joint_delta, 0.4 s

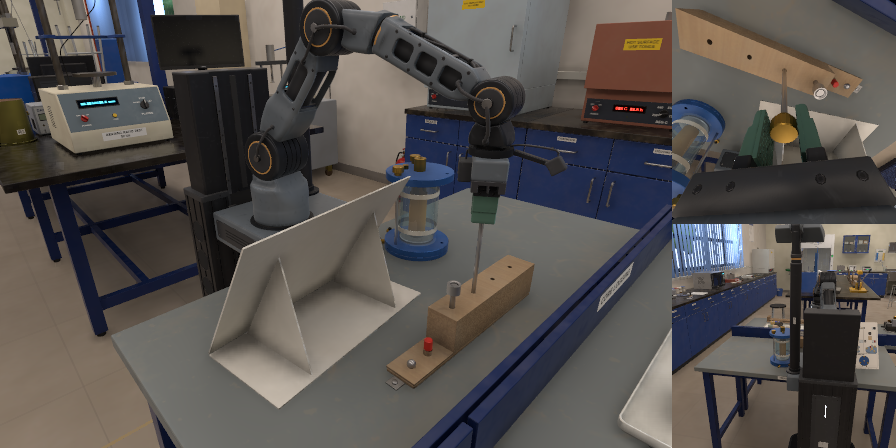R joints -10 28 89 0 64 -21, 547 89 1060, 0 0 -100, 51 -86 0, 27. Torso joints 539. Base. Camera 875 -553 1334, -68 62 -39, 68 74 -3

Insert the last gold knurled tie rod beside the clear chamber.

R499467436500598501473 B500500500
